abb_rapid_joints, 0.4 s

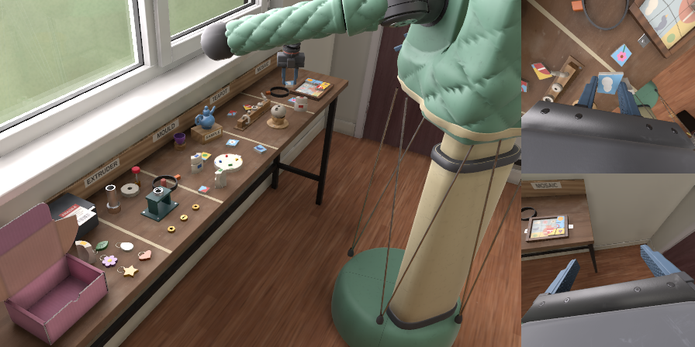R joints -3 31 -2 131 -144 66 -18, 659 -283 233, 74 34 -59, 56 -79 25, 110. L joints 58 56 -81 113 -114 79 35, 653 270 116, 1 -2 -100, -38 -92 2, 36. Torso joints 828. Base. Camera -1008 1115 927, 75 -33 -57, -38 -93 4
T_ROB_R: MoveAbsJ [-2.8,30.8,-2.0,130.7,-143.6,66.1,-18.1], vmax, fine, tool0;
T_ROB_R: g_MoveTo 110.0;
T_ROB_L: MoveAbsJ [57.8,56.1,-81.2,113.3,-113.7,78.9,35.2], vmax, fine, tool0;
T_ROB_L: g_MoveTo 36.4;
Set_torso [827.9];
Set_base [0.0,0.0,0.0];

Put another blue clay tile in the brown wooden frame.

T_ROB_R: MoveAbsJ [-2.9,30.8,-1.9,130.7,-143.5,66.1,-18.1], vmax, fine, tool0;
T_ROB_L: MoveAbsJ [59.5,45.3,-83.5,102.1,-114.4,78.3,17.2], vmax, fine, tool0;
T_ROB_L: g_MoveTo 30.6;
